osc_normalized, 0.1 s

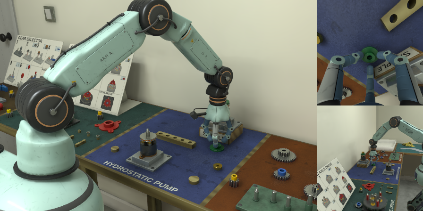R 541 -192 34, 1 0 -100, 93 36 1, 38, tips 0 -27 147, 23 13 147, -23 14 146. Base. Camera -508 -736 657, 73 57 -38, 60 -80 -3

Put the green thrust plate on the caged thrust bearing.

[-0.004, -0.002, -0.032, 0.000, 0.000, 0.000, 0.61, 0.000, 0.012, 0.000, -0.003, -0.008, 0.000, 0.003, -0.008, 0.000, 0.000, 0.000, 0.000]
